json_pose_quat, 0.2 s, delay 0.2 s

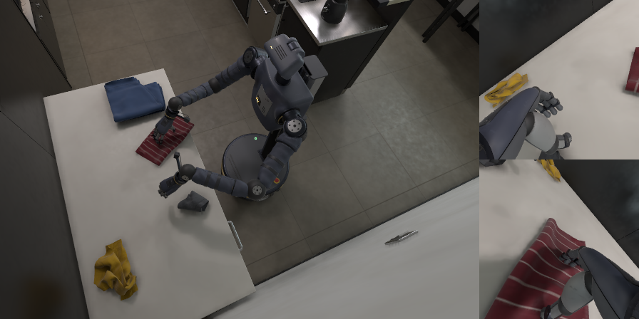R 604 -143 795, 1 1 -100, 88 47 2, 96, tips 16 -7 124, 21 104 124, 4 106 125, -12 106 121, -28 104 102. L 677 186 884, -8 -11 -99, -100 -1 8, 44, tips 15 -17 124, 21 -77 125, 4 -76 125, -13 -77 122, -28 -79 109. Base. Camera 682 686 2252, -26 -34 -90, -91 39 11
{"right": {"position": [0.604, -0.143, 0.795], "rotation": [0.003, 0.516, 0.857, 0.008], "gripper": 0.096, "thumb": [0.016, -0.007, 0.124], "index": [0.021, 0.104, 0.124], "middle": [0.004, 0.106, 0.125], "ring": [-0.012, 0.106, 0.121], "little": [-0.028, 0.104, 0.102]}, "left": {"position": [0.677, 0.186, 0.884], "rotation": [0.068, 0.709, -0.702, 0.009], "gripper": 0.044, "thumb": [0.015, -0.017, 0.124], "index": [0.021, -0.077, 0.125], "middle": [0.004, -0.076, 0.125], "ring": [-0.013, -0.077, 0.122], "little": [-0.028, -0.079, 0.109]}, "base": [0.000, 0.000, 0.000]}

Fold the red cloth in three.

{"right": {"position": [0.599, -0.156, 0.793], "rotation": [0.006, 0.588, 0.808, 0.005], "thumb": [0.016, -0.007, 0.123], "index": [0.021, 0.105, 0.124], "middle": [0.004, 0.104, 0.126], "ring": [-0.012, 0.105, 0.121]}, "left": {"position": [0.677, 0.185, 0.884], "gripper": 0.045, "middle": [0.004, -0.075, 0.125]}}
